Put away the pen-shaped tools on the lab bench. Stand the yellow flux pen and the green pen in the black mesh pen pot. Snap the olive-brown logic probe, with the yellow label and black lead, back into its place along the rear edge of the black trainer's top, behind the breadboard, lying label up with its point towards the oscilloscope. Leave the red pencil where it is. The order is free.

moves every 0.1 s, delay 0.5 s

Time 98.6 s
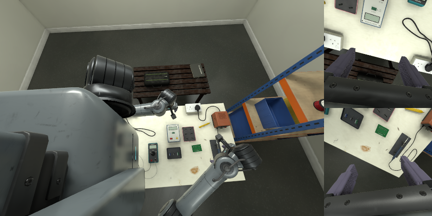C569 R576669246500600500572500570094e511642190 L510694316502600498401502484094e426643293

hold
R500502500 L500502500
R500509500e500509500 L500509500e500509500
R500517500e500518500 L500517500e500518501
R499523500e500522500 L500523500e500522499
R500526500e498522500 L500526500e501521495
R500525500e499521500 L500524500e501521496
R500520500e500520500 L500520500e500520500
R500518500e500520500 L500519500e500520501
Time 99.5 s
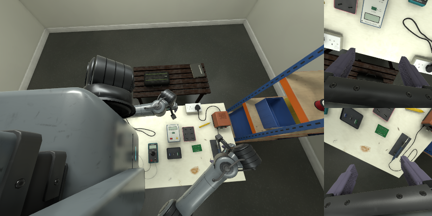C569 R575672246500600500572500570094e510645190 L510697316502600498401502484094e426645293

R500517500e501520500 L500518500e499520503
R500513500e502518500 L499512500e498518507
L500504500
hold
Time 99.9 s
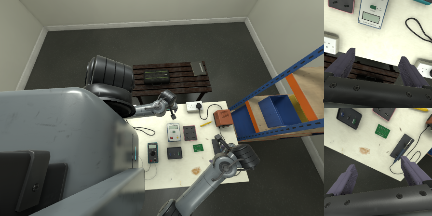C569 R578671248500600500571500570094e513643192 L512696317502600498401502483094e428643292

hold
hold
hold
hold
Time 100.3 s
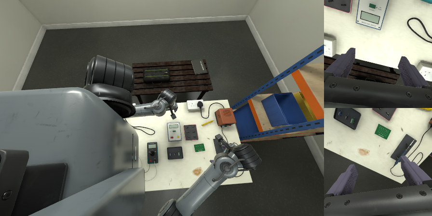C569 R577670249500600500572500570094e512643194 L512695319502600498401502484094e427643297

Le500500489
Le500500480
Le501500479
Le502499480
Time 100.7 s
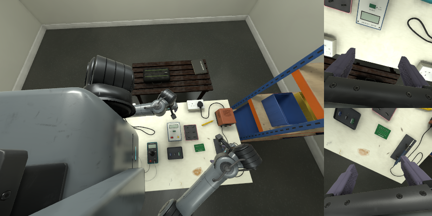C569 R577669249500600500572500570094e512642194 L512694319502600498401502484094e427643297

hold
Re506498496
Re510497493
Re510497494
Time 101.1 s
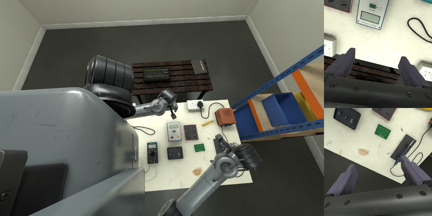C569 R577669249500600500572500570094e512642194 L512694319502600498401502484094e427643291

R499500498500501500462 L503501500500500499462e502501496
R498501493502506500500 L513502501501499497500e507503496
R497503487504512500500 L526504500502498494500
R496504481506518500500 L540505501503496490500
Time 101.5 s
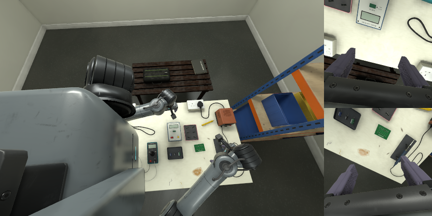C569 R577669249500600500572500569094e514642192 L512694319502600498401502484094e428642288

R495505477508523500500 L549506502504495487500
R495506474509525500500 L554507502505495486500
R496506474509526500500e481510481 L556507501505495486500
R496505475509526500500 L557506501505493485500e529507490
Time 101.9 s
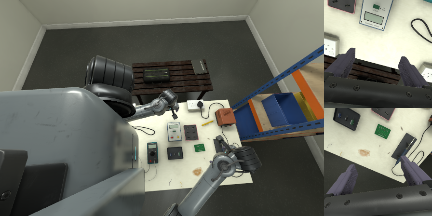C569 R576670246500600503578497562094e513643189 L518695319507600500402507483094e431644287

R496505475509526500500 L557506500503491485500e530505487
R495505475509526500500 L555507499500486485500e529504492
R496505475509526500500 L552507497497481485500e526505500
R497505475509527500500 L545506496494478486500e523504502
